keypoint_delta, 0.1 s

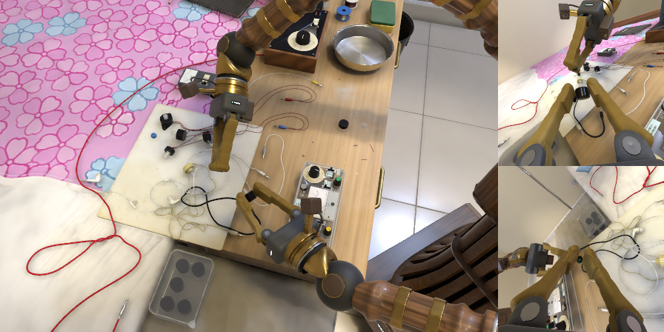R -56 612 396, -14 46 -88, -36 80 48, 8. L 2 628 337, -62 12 77, 78 11 61, 21. Camera 731, 0 84 54, 100 0 0

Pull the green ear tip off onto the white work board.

R485484507468540527473527531 L500500500491498493510501507
